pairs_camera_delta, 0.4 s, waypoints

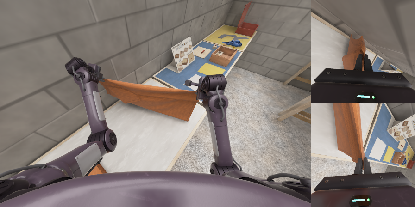R 248 -66 609, 11 5 99, 15 -99 4, 4. L -347 -157 678, 5 4 100, 16 -99 3, 5. Base. Head 0 52. Camera 784, 0 -61 -79

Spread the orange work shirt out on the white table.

R: position x=+14 y=-60 z=-14 rotation rx=+6.7 ry=-1.4 rz=-3.9 grip=-4 | L: position x=+6 y=-28 z=-38 rotation rx=+6.4 ry=-0.4 rz=-3.8 grip=-5 | base forward=+0 left=+0 turn_left=+0.0 | head pan=-0.2 tilt=+0.0
